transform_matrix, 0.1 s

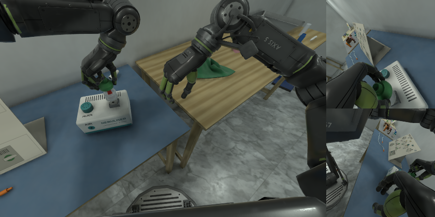R 372 -74 198, -4 2 -100, -26 96 3, 26, tips 15 26 124, 23 67 125, 6 67 125, -10 40 66, -21 39 60. L 465 163 185, 1 1 -100, 23 -97 0, 41, tips 15 -16 124, 24 -72 126, 7 -73 126, -10 -43 56, -22 -41 51. Base. Camera 98 -7 491, 62 -5 -78, -8 -100 0
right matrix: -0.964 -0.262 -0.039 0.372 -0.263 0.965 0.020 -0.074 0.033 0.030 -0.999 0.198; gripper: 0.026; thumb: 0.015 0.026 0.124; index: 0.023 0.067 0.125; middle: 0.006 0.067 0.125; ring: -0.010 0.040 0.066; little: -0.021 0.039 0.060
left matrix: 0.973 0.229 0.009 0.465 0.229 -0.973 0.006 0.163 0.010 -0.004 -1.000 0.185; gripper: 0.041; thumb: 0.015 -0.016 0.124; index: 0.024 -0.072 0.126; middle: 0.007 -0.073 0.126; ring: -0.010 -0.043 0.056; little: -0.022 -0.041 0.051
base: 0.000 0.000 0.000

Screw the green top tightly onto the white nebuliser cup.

right matrix: -0.964 -0.262 -0.040 0.372 -0.263 0.965 0.020 -0.074 0.033 0.029 -0.999 0.198; index: 0.024 0.068 0.125; middle: 0.006 0.068 0.125
left matrix: 0.953 0.303 0.000 0.456 0.303 -0.953 0.000 0.153 0.000 0.000 -1.000 0.180; gripper: 0.025; thumb: 0.016 -0.028 0.122; index: 0.023 -0.066 0.125; middle: 0.006 -0.067 0.124; little: -0.022 -0.042 0.052
